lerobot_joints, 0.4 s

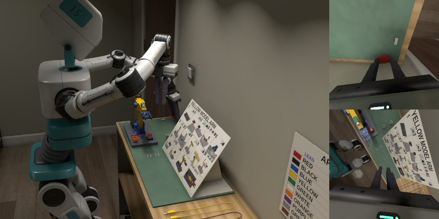R joints 128 40 -98 93 -60 105 1, 430 -199 1144, 0 0 -100, 81 -59 0, 17. L joints 95 24 -116 59 95 -62 49, 660 240 848, 25 6 -97, -24 97 0, 42. Torso joints 342. Base. Camera 29 -1506 1706, 28 87 -40, 96 -29 3
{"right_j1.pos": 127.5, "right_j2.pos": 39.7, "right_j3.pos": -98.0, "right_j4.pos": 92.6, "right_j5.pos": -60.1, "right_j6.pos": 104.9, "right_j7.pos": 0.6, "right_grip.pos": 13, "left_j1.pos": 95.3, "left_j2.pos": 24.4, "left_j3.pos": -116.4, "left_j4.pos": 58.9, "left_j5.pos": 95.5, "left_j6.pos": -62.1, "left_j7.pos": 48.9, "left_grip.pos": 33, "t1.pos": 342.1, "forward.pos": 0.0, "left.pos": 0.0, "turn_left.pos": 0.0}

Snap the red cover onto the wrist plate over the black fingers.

{"right_j1.pos": 127.5, "right_j2.pos": 39.7, "right_j3.pos": -98.0, "right_j4.pos": 92.6, "right_j5.pos": -60.1, "right_j6.pos": 104.9, "right_j7.pos": 0.6, "right_grip.pos": 13, "left_j1.pos": 104.3, "left_j2.pos": 26.4, "left_j3.pos": -112.1, "left_j4.pos": 65.7, "left_j5.pos": 101.2, "left_j6.pos": -73.0, "left_j7.pos": 29.2, "left_grip.pos": 24, "t1.pos": 341.3, "forward.pos": 0.0, "left.pos": 0.0, "turn_left.pos": 0.0}
